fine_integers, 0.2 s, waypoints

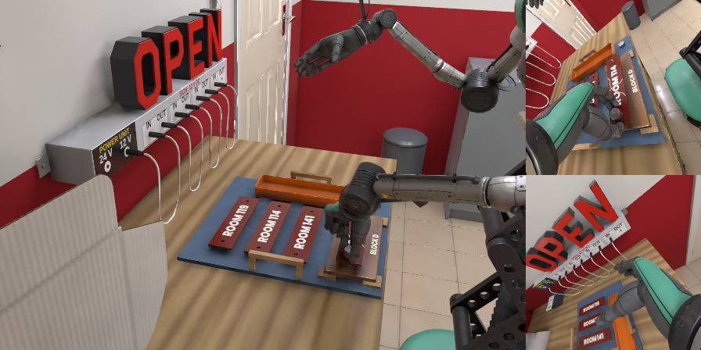R 556 -177 318, 29 87 -39, 86 -42 -31, 96, tips 15 -12 123, 21 106 124, 4 106 125, -13 107 122, -28 104 102. L 394 257 63, 1 1 -100, -26 96 1, 34, tips 15 -23 124, 24 -71 125, 6 -71 125, -10 -40 66, -22 -39 60. Base. Camera 361 1083 633, 23 -86 -45, -96 -26 2
55649,-17650,31786,-19003,-9360,-9757,9600,1494,-1203,12307,2112,10563,12425,395,10632,12533,-1255,10667,12163,-2813,10435,10223,39395,25662,6300,-4147,31067,145,3372,1494,-2252,12398,2354,-7147,12524,644,-7101,12476,-992,-4018,6566,-2163,-3887,5966,0,0,0

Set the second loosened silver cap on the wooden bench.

55675,-17665,31777,-18997,-9360,-9756,9600,1492,-1201,12307,2112,10562,12425,394,10631,12533,-1256,10666,12164,-2814,10435,10224,39446,25447,6368,3499,31208,164,3348,1422,-2235,12401,2352,-7152,12522,640,-7027,12473,-995,-4004,6536,-2142,-3891,5975,21,-5,-2
